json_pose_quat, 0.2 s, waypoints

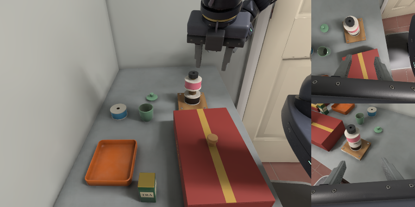R 393 -276 156, 58 46 -67, 61 -79 0, 78. L 454 -30 220, -3 -37 -93, -98 21 -5, 50. Base. Camera 528 408 415, 13 -80 -58, -99 -11 -6
{"right": {"position": [0.393, -0.276, 0.156], "rotation": [0.134, -0.865, -0.296, -0.383], "gripper": 0.078}, "left": {"position": [0.454, -0.030, 0.220], "rotation": [0.129, 0.616, -0.765, 0.135], "gripper": 0.050}, "base": [0.000, 0.000, 0.000]}

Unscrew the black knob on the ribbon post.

{"right": {"position": [0.393, -0.275, 0.156], "rotation": [0.132, -0.865, -0.294, -0.384]}, "left": {"position": [0.464, -0.074, 0.213], "rotation": [0.085, 0.585, -0.802, 0.088]}}
